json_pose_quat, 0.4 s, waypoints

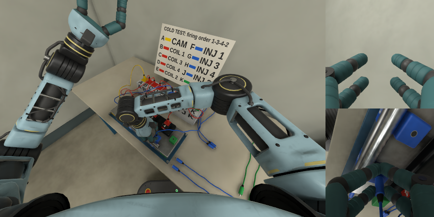R 348 38 907, 2 -30 -95, 98 -19 8, 0, tips 18 -4 129, 19 5 130, -19 11 130, -19 -11 131. L 507 105 1361, 44 -67 60, 15 -60 -78, 30, tips 19 23 131, 19 -24 131, -19 -24 131, -19 23 131. Base. Head -2 52. Camera 129 -1 1396, 61 -2 -79, -4 -100 0
{"right": {"position": [0.348, 0.038, 0.907], "rotation": [0.123, 0.765, 0.625, -0.088], "gripper": 0.000, "thumb": [0.018, -0.004, 0.129], "index": [0.019, 0.005, 0.130], "middle": [-0.019, 0.011, 0.130], "ring": [-0.019, -0.011, 0.131]}, "left": {"position": [0.507, 0.105, 1.361], "rotation": [0.168, -0.170, 0.413, -0.879], "gripper": 0.030, "thumb": [0.019, 0.023, 0.131], "index": [0.019, -0.024, 0.131], "middle": [-0.019, -0.024, 0.131], "ring": [-0.019, 0.023, 0.131]}, "base": [0.000, 0.000, 0.000], "head": [-0.036, 0.909]}

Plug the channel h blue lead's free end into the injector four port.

{"right": {"position": [0.349, 0.038, 0.910], "rotation": [0.122, 0.766, 0.625, -0.082], "thumb": [0.018, 0.020, 0.112], "index": [0.019, -0.031, 0.099], "middle": [-0.019, -0.029, 0.099], "ring": [-0.019, 0.030, 0.099]}, "left": {"position": [0.506, 0.105, 1.362], "gripper": 0.031, "middle": [-0.019, -0.023, 0.131]}, "head": [-0.034, 0.909]}
